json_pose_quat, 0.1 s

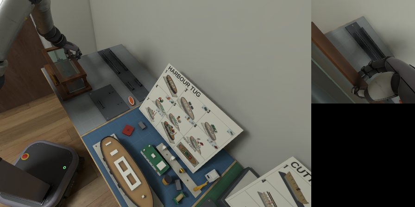R 466 -166 932, -12 12 -99, 76 -63 -17, 19, tips 12 31 105, 20 62 105, 5 62 105, -9 32 51. Base. Camera -156 -669 1565, 60 1 -80, 22 -96 15
{"arm": {"position": [0.466, -0.166, 0.932], "rotation": [0.080, -0.901, -0.425, 0.031], "gripper": 0.019, "thumb": [0.012, 0.031, 0.105], "index": [0.020, 0.062, 0.105], "middle": [0.005, 0.062, 0.105], "ring": [-0.009, 0.032, 0.051]}, "base": [0.000, 0.000, 0.000]}

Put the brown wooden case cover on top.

{"arm": {"position": [0.466, -0.165, 0.931], "rotation": [0.081, -0.901, -0.425, 0.032], "gripper": 0.028, "thumb": [0.012, 0.024, 0.105], "index": [0.020, 0.067, 0.105], "middle": [0.005, 0.067, 0.105]}}
